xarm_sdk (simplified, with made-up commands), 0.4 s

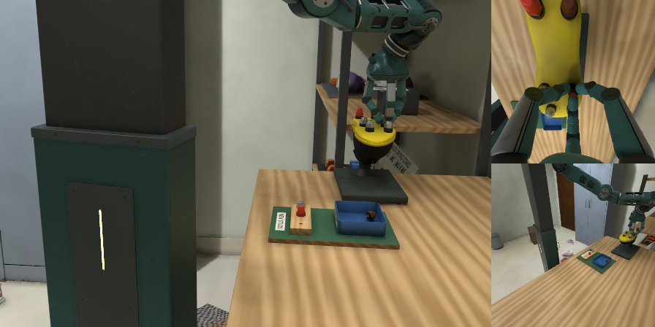R 428 -397 1006, 3 -4 -100, -28 -96 2, 12, tips 0 -14 152, 12 7 152, -13 7 151. Base. Camera -832 -431 1207, 93 28 -25, 29 -96 1
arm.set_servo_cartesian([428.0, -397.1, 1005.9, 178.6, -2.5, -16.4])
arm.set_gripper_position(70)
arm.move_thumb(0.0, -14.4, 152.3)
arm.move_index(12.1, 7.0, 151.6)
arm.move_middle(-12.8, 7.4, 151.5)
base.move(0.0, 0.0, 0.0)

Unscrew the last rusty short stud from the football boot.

arm.set_servo_cartesian([426.4, -397.4, 1006.6, 178.2, -2.2, -11.8])
arm.set_gripper_position(0)
arm.move_thumb(0.0, -3.3, 147.2)
arm.move_index(0.3, -0.9, 144.7)
arm.move_middle(-1.7, 0.3, 145.5)
base.move(-0.2, 0.0, 0.0)
